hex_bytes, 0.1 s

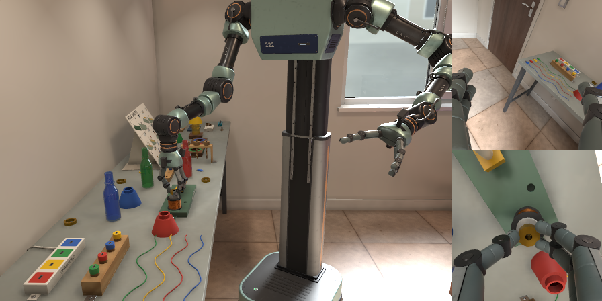R -196 488 1175, 3 100 2, 89 -2 -45, 18, tips 0 -17 145, 12 18 146, -12 17 146. L 367 277 887, -79 29 -54, -61 -32 73, 126, tips 0 75 145, 12 -74 147, -12 -74 147. Base. Camera 577, -1 28 96, 100 2 0

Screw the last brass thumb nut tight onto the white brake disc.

8067FD8017E97EBAAEF9F800800800800800800800800800800800800800800800000800800800800800800800800800800800800
